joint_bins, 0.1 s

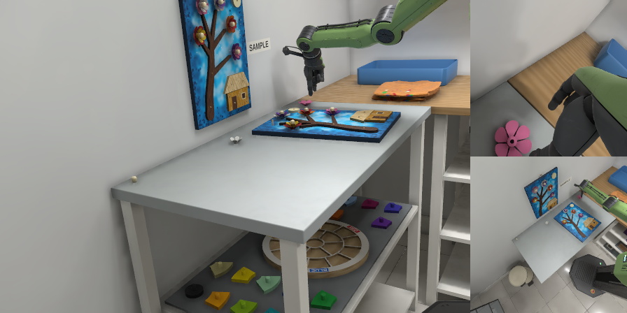R joints 34 45 44 -78 76, 459 -672 54, 0 0 -100, -20 -98 0, 42, tips 15 8 124, 15 86 125, 6 44 74, -10 40 66. Torso joints 719. Base. Camera 461 1003 379, 17 -93 -32, -98 -15 -10

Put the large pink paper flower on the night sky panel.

128 127 128 130 126 111 128 128 128 128 128 128 128 128 128 128 128 128 128 128 128 128
